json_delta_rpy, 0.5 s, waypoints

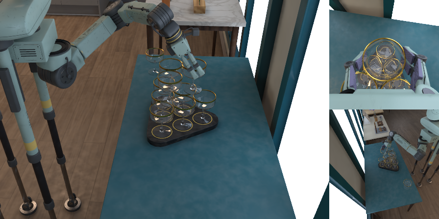R 755 -40 269, 54 4 -84, 6 -100 0, 89. Base. Camera 575 -1188 933, 4 80 -60, 100 -5 1

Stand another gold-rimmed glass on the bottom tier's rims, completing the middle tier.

{"arm": {"position": {"x": -5.8, "y": 0.0, "z": -27.7}, "rotation": {"roll": -0.1, "pitch": 0.1, "yaw": 0.5}, "grip": 0.71}, "base": {"forward": -0.1, "left": -0.1, "turn_left": 0.0}}
